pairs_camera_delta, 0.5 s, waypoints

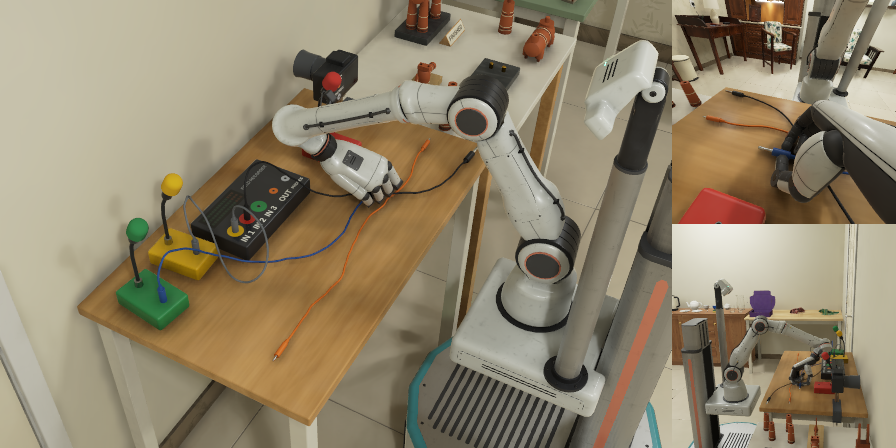R 100 -94 1950, 26 34 90, 86 35 -38, 1, tips 26 49 154, 26 80 156, 9 61 105, -14 57 93, -30 56 84. Base. Camera 1266, 0 -73 -69

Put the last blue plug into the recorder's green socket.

position x=+1 y=-5 z=-6 rotation rx=-0.1 ry=+0.2 rz=-0.1 grip=-1 thumb thumb_x=+0 thumb_y=+13 thumb_z=-4 index index_x=+2 index_y=-12 index_z=-6 middle middle_x=+0 middle_y=-1 middle_z=-10 ring ring_x=+0 ring_y=+1 ring_z=-8 little little_x=+0 little_y=+2 little_z=-7 | base forward=+0 left=+0 turn_left=+0.0
